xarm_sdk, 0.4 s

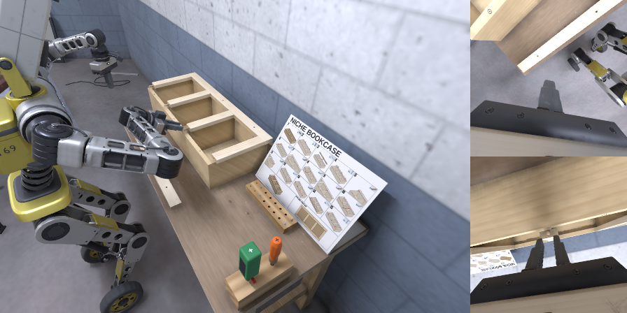R 467 -77 174, 86 -8 -51, 10 99 1, 20. L 330 298 252, -1 0 -100, -82 -57 1, 0. Base. Camera 101 -939 810, 46 59 -66, 79 -61 1
right.set_servo_cartesian([466.8, -76.5, 174.3, 178.8, 59.4, 173.0])
right.set_gripper_position(157)
left.set_servo_cartesian([329.6, 298.5, 252.0, 179.7, 0.2, -55.0])
left.set_gripper_position(0)
base.move(0.0, 0.0, 0.0)

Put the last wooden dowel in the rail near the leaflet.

right.set_servo_cartesian([455.4, -114.4, 203.9, 153.2, 51.6, 141.6])
base.move(0.1, 0.0, 0.0)
